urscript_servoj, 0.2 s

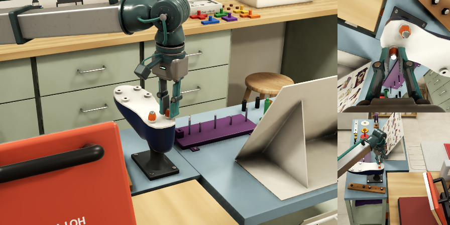R joints 47 100 253 253 0 -100 107, 694 -699 170, 0 0 -100, -43 90 0, 15. Torso joints 648. Base. Camera 215 -1620 667, 41 80 -44, 89 -46 1
servoj([0.8258, 1.7470, 0.253, 0.253, -0.0013, -1.7489, 1.8709])
rq_move(214)
set_torso([0.648])
set_base([0.000, 0.000, 0.0000])

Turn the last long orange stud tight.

servoj([0.8258, 1.7461, 0.253, 0.253, -0.0013, -1.7481, 1.9367])
rq_move(255)
